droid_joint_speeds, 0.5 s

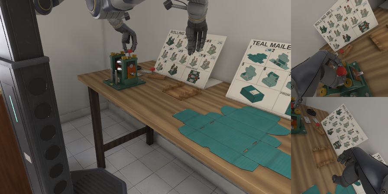R joints 106 100 -89 115 109 -50 -16, 375 -374 247, 0 0 -100, 94 35 0, 44, tips 15 17 124, 22 76 126, 4 76 126, -13 76 121, -27 78 109. L joints 12 107 -105 114 61 -74 102, 409 -16 200, -1 1 -100, -99 14 1, 24, tips 16 -26 125, 24 -65 125, 6 -66 126, -10 -40 58, -21 -41 52. Torso joints 585. Base. Camera -405 -717 411, 74 54 -41, 59 -81 0

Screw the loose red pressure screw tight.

[0.00, 0.00, 0.00, 0.00, 0.00, 0.00, 0.00, 0.55, 0.000, 0.000, 0.000, 0.000, 0.000, 0.000, 0.000, 0.000, 0.000, 0.000, 0.000, 0.000, 0.000, 0.000, 0.000, 0.51, 0.04, -0.05, -0.08, 0.56, 1.22, -2.06, 0.91, -0.001, -0.006, -0.004, 0.000, 0.004, -0.002, 0.000, 0.005, -0.003, -0.002, -0.003, -0.003, -0.001, -0.002, -0.002, 0.001, 0.000, 0.000, 0.000]
